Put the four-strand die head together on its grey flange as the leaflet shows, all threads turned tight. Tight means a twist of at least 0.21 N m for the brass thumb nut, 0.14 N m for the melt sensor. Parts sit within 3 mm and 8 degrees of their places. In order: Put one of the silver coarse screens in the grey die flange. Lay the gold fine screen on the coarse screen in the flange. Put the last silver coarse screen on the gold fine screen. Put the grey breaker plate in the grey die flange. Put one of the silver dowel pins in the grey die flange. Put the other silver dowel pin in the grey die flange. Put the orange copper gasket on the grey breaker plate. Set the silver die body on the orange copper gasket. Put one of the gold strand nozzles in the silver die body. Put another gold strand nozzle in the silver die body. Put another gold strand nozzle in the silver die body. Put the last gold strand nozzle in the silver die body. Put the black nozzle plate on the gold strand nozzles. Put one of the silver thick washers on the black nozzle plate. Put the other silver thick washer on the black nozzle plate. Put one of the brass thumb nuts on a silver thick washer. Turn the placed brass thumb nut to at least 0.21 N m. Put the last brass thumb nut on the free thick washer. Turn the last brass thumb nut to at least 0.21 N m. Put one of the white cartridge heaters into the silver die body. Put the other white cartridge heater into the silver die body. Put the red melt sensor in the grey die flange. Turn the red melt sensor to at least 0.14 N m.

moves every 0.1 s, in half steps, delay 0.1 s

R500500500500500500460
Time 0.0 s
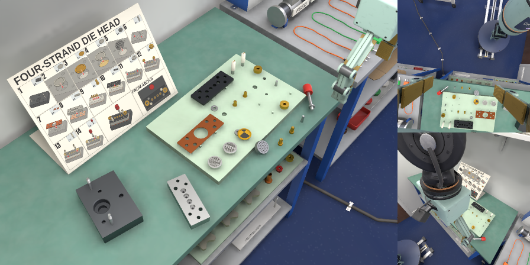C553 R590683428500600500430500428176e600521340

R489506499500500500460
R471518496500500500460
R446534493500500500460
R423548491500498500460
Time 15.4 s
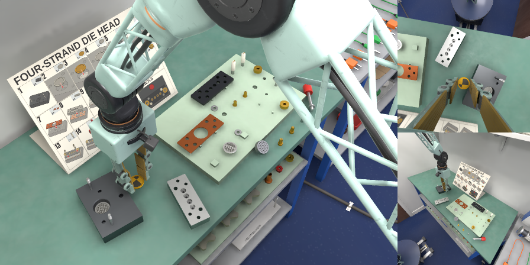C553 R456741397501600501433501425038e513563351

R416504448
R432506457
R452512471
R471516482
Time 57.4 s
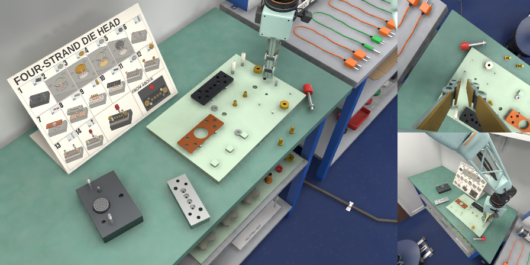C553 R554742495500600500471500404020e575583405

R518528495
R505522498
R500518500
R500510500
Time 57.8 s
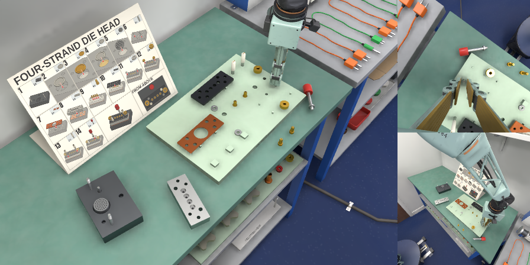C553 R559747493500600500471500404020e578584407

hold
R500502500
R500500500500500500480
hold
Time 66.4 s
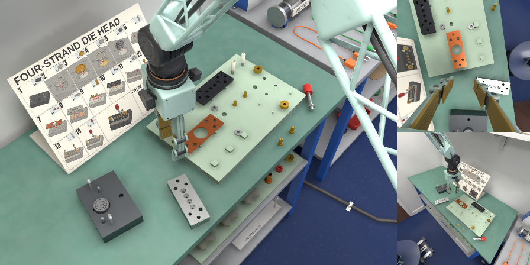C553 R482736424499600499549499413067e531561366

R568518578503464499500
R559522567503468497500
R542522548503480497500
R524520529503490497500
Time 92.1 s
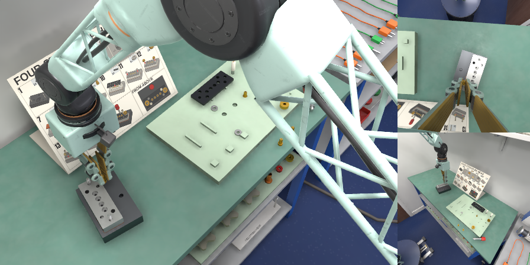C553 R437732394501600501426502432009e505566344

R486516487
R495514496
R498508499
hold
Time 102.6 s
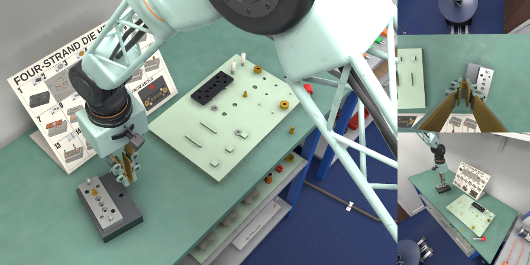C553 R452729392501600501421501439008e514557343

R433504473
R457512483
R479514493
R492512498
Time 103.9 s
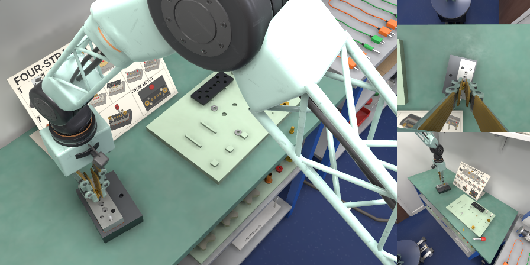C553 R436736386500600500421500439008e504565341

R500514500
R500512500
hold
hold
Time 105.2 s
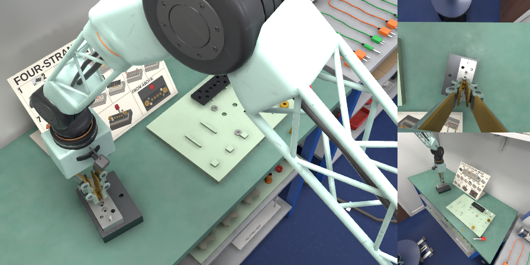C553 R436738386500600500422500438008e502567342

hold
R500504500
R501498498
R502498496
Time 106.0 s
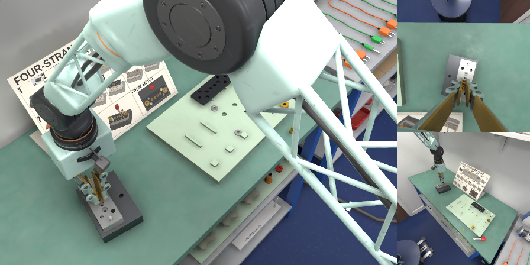C553 R436738385500600500422500438008e503566341

R500506500
hold
R500502500
hold
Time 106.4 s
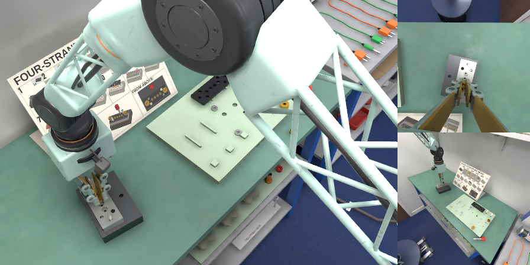C553 R436739385500600500422500438008e502567341

hold
R500504500
R500506500
R500508500
R500506500500500500510
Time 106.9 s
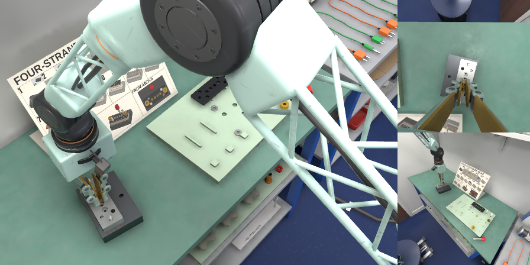C553 R436740385500600500422500438008e502568342

hold
hold
hold
hold
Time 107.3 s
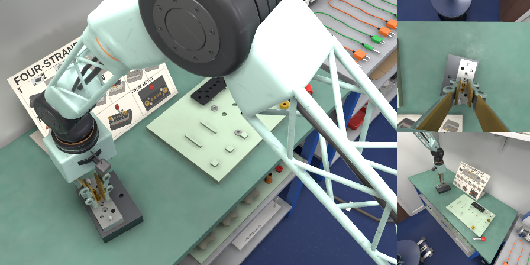C553 R436741385500600500422500438019e501568342

hold
R500480500
R501462503
R510456511
R525470522
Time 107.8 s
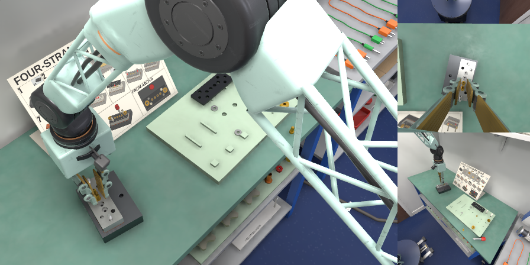C553 R436736386500600500422500438019e503566341

R546486543
R567494564500502500503
R579504578
R584504581
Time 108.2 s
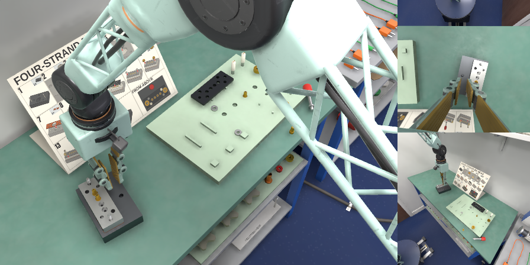C553 R447733396500600500421500439019e510562345

R586504581
R585504583
R583504582
R585504583
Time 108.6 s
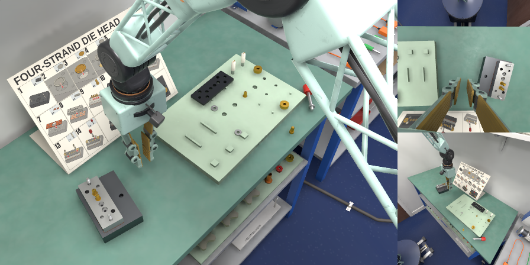C553 R464734413499600499421499439022e520561356

R586504581
R585504583
R585504583
R584504581
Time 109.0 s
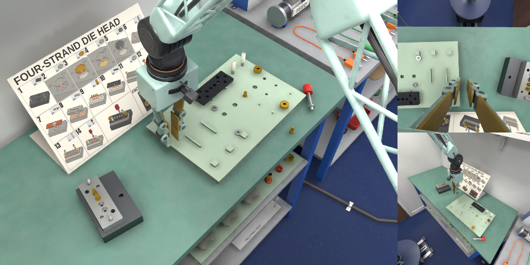C553 R482735430499600499421499438022e530562367

R584506581
R586506581
R585506583
R586504581
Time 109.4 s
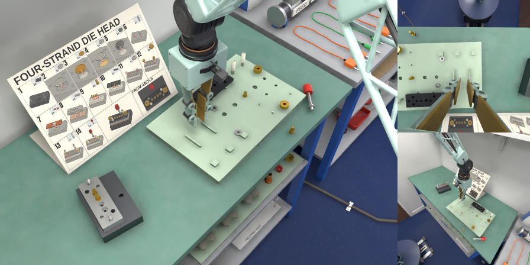C553 R499736446499600499421499439022e541565377

R583504582
R584504581
R586506581
R586506581
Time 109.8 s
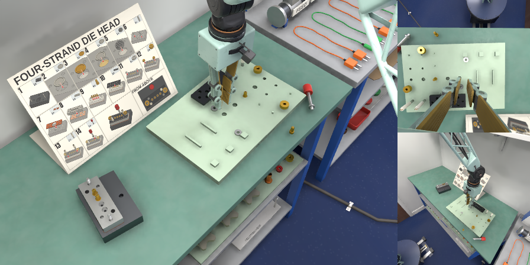C553 R517736463499600499421499438022e552569387

R578506575
R568510567
R550516549
R531520532
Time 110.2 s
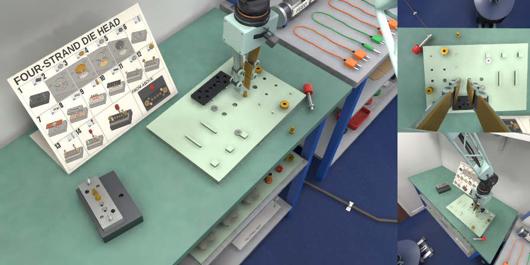C553 R532738478499600499421499439022e562574395

R513518515
R506512507
R502508501
hold
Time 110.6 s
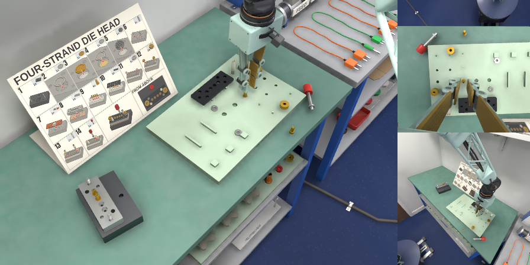C553 R535741481500600499421499439022e564578399

R500504500
R500500500
hold
hold
R500514500
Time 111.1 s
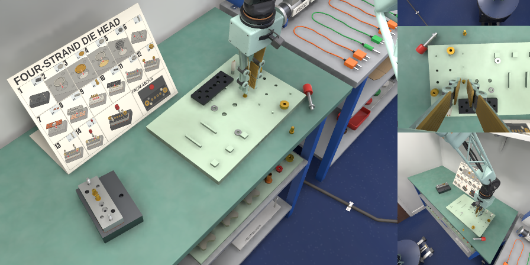C553 R535742481500600500421500439022e564578399

R500528500
R500536500
R500530500
R500520500
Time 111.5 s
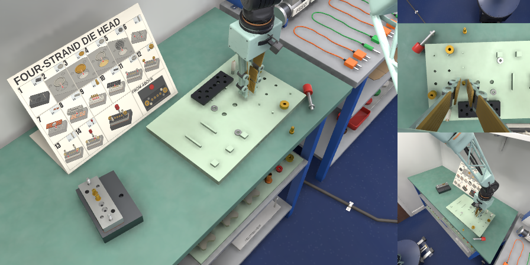C553 R535747481500600500421500439022e563580400

R500514500
R500508500
R500506500
hold
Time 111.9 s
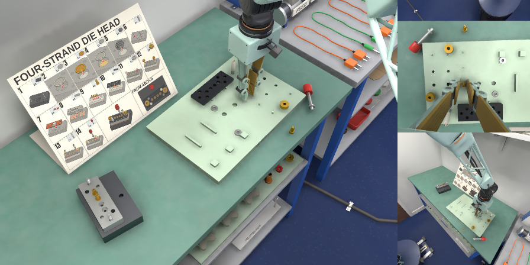C553 R535750481500600500421500439022e563582401

R500500500500498500478
hold
hold
hold
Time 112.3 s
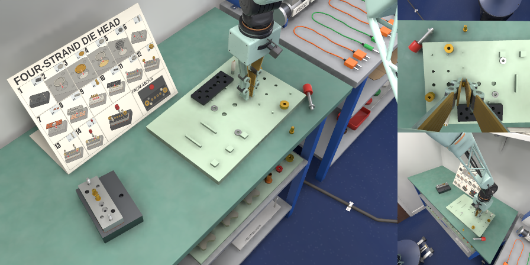C553 R535750481500600500422500438010e563583402

hold
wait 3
R498484499
R495468496
R483460484
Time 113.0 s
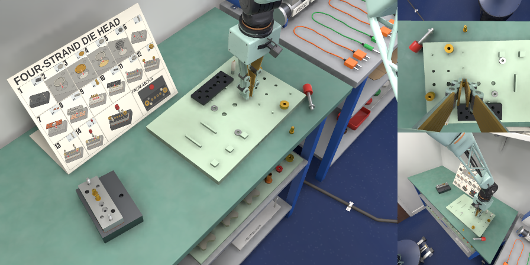C553 R535748481500600500422500438009e563582401

R468468465
R445480442
R428482427
R419484418
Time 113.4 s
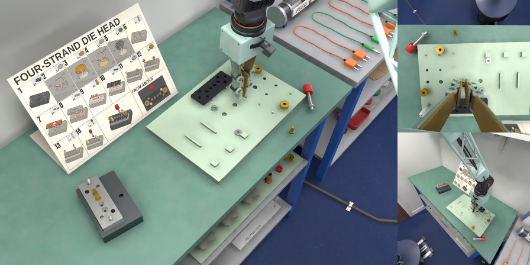C553 R527742472500600501422500438009e560575395

R420486417
R420486417
R420488417
R419486418
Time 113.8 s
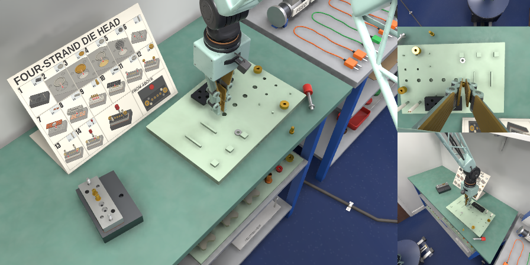C553 R510739455501600501422501438009e549568385

R419486418
R420486417
R420484417
R420486417
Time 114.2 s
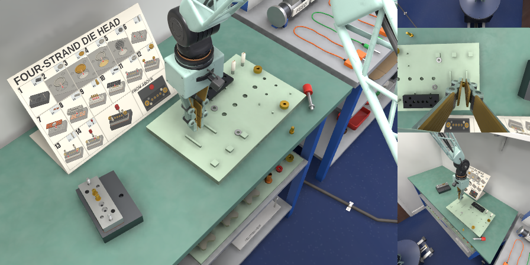C553 R494737438501600501422501438009e539564374

R420486417
R420488417
R420486417
R419486418
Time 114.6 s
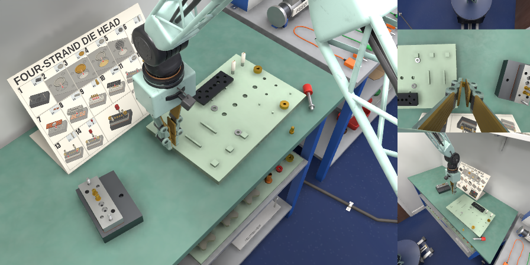C553 R477734421501600501422501438009e529560363

R419486418
R419486418
R420486417
R420486417
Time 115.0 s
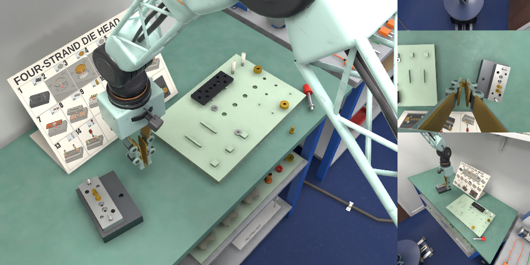C553 R460731404501600501422501438009e520559352

R419488418
R425492424
R434496432
R452504451
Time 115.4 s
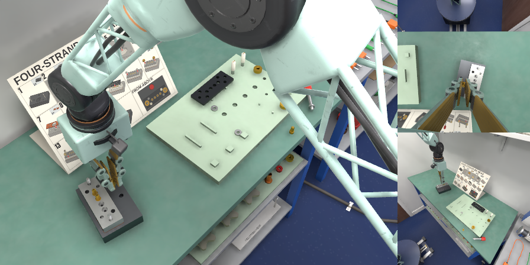C553 R445729388501600501422502438009e511558341

R470512471
R487514485
R494512493
R498508499
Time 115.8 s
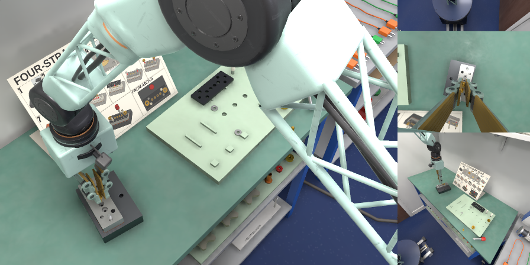C553 R439731382501600500422501438009e506560337

R499506502
hold
hold
R501516498
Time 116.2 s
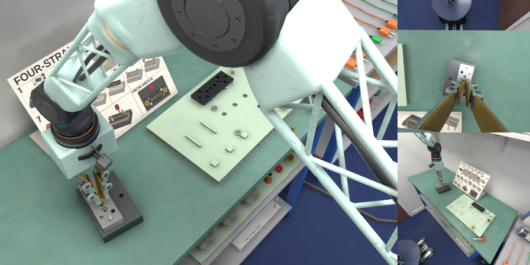C553 R439732382500600500422500438009e506561338

R501532498
R500538500
R500526500
R500514500
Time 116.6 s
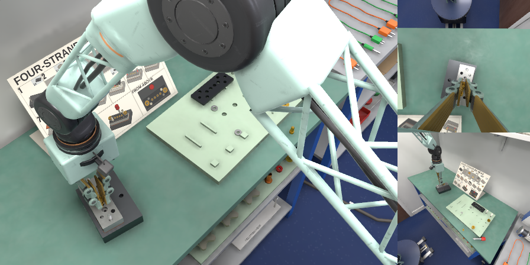C553 R439737382501600500422500438009e504564339

R500510500
hold
hold
hold
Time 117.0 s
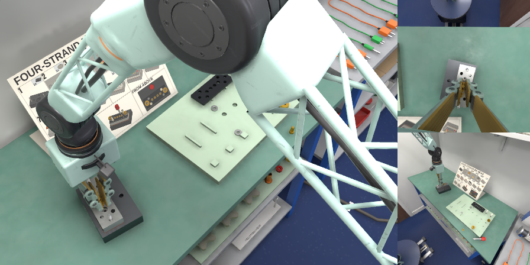C553 R439739382500600500422500438009e503565340

R500502500
R500506500
R500508500
R500506500500502500510
R500502500500502500509
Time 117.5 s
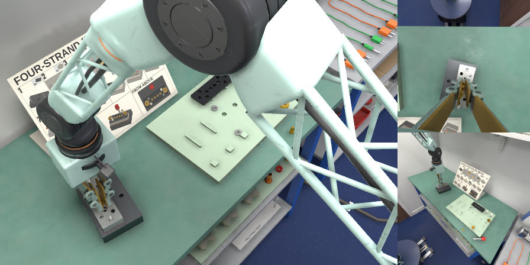C553 R439740382500600500422500438009e503565340

R500502500500500500500
hold
hold
hold
R500480500
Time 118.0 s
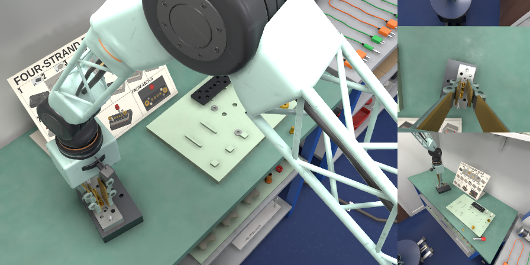C553 R439740382500600500421500438018e503566340

R502462501
R513458506
R529470513
R556488530
